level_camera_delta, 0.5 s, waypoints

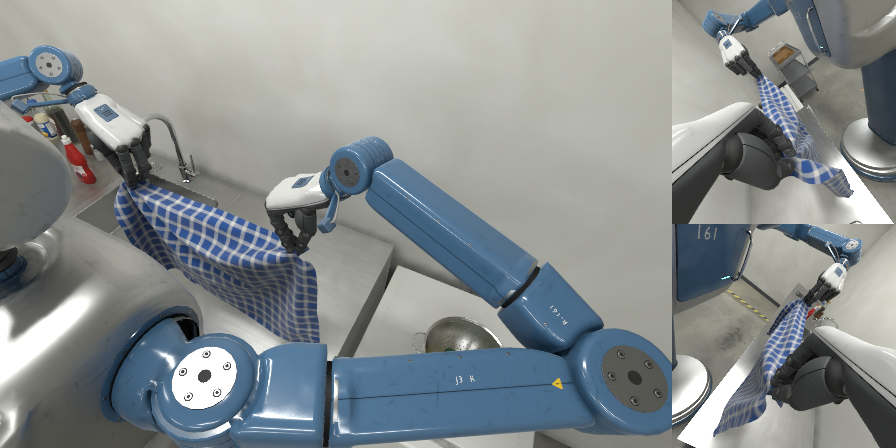R -69 614 532, -1 100 2, -89 -2 45, 0, tips 21 53 178, 34 70 178, 10 71 179, -14 61 79, -31 59 72. L -499 619 745, 0 100 -2, -90 1 44, 0, tips 23 -60 175, 35 -77 178, 8 -76 177, -15 -61 80, -31 -60 72. Camera 1149, 2 72 69, 100 -3 0

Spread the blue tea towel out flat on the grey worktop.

R500499498500500500500t504541483i495483493m497483490r499500500l501500500 L499500498t502473488i496515494m499513494r500500500l501500500
